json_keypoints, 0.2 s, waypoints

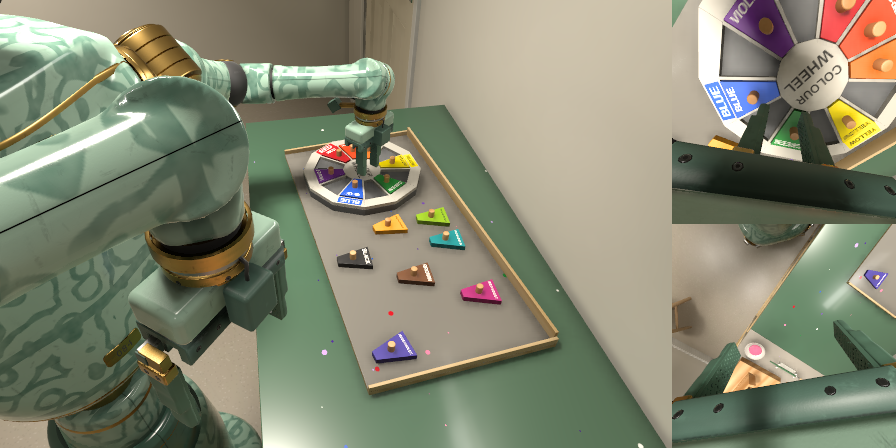R 411 -28 378, 0 0 -100, 0 100 0, 110. L 194 646 81, -1 1 -100, 19 98 1, 34. Base. Camera 616 -193 749, -39 63 -67, 86 51 -1
{"right": {"points": [410.3, -27.6, 497.9, 410.8, -92.6, 377.9, 410.7, 37.4, 378.0]}, "left": {"points": [195.1, 644.6, 200.7, 199.4, 673.1, 81.1, 188.9, 619.6, 80.4]}, "base": [0.0, 0.0, 0.000]}

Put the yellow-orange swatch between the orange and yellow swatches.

{"right": {"points": [410.1, -27.8, 498.3, 410.1, -92.9, 378.3, 410.0, 37.1, 378.3]}, "left": {"points": [234.7, 606.7, 200.1, 244.5, 632.4, 80.2, 223.3, 582.2, 80.0]}, "base": [0.2, -0.1, 0.000]}
